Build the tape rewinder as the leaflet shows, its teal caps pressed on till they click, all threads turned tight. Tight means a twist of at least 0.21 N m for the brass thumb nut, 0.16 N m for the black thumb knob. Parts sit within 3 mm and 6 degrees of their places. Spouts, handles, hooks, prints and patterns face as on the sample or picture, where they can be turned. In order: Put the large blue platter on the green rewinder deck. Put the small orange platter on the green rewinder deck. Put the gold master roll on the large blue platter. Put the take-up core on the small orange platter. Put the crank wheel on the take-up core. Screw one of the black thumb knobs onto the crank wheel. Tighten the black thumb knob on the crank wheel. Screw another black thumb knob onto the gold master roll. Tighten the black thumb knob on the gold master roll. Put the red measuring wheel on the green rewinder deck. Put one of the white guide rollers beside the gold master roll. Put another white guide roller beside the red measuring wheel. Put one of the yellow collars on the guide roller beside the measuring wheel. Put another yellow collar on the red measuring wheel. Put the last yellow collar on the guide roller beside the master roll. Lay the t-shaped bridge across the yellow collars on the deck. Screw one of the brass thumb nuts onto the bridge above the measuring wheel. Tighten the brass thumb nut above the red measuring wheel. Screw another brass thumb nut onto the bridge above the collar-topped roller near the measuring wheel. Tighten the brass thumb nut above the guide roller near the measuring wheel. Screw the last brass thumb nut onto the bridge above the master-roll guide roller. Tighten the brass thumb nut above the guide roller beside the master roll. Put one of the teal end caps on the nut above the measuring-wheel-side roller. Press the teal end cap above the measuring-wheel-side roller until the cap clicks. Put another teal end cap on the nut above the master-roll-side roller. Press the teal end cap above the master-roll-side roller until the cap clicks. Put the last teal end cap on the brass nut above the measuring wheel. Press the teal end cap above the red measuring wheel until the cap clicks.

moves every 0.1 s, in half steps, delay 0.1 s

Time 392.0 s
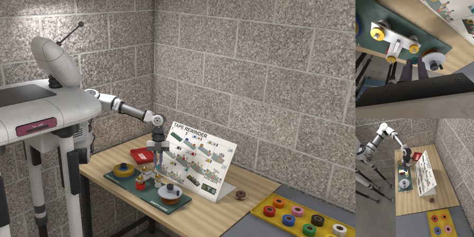C522 R483718643500594466600500500014e397644678

hold
R500500500
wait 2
R501512501
R501526501
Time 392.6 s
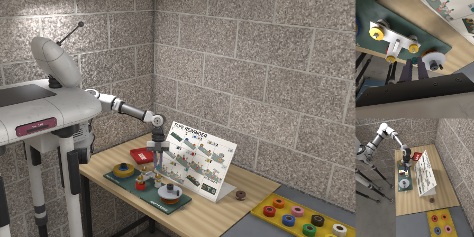C522 R484719642500594466600500500014e397644678

R503534500
R501532499
R500528500
R500522500
